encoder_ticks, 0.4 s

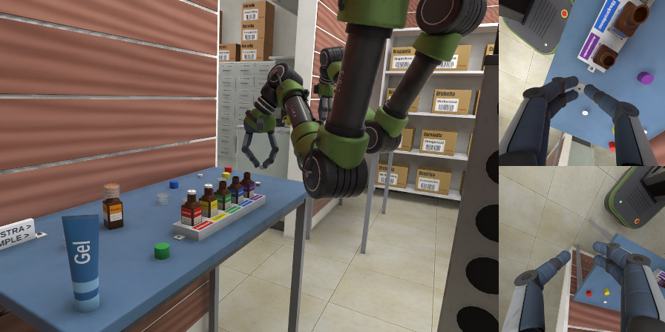R joints 17 20 124 -17 -111 -163, 501 -375 998, -5 5 -100, -70 71 7, 33, tips 0 -25 146, 12 24 146, -12 24 146. L joints -32 6 123 -35 -109 -130, 442 58 899, -5 -4 -100, 81 59 -7, 7, tips 0 12 145, 12 -14 146, -12 -12 146. Torso joints 568. Base. Camera -155 765 1091, 66 -72 -22, -73 -68 4
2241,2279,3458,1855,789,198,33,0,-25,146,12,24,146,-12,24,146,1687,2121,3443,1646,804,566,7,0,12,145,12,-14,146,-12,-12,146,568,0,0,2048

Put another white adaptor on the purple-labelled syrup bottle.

2241,2279,3458,1855,789,198,33,0,-26,146,12,25,147,-12,25,147,1781,2101,3487,1685,815,488,0,0,7,143,12,-9,145,-12,-6,144,568,0,0,2048
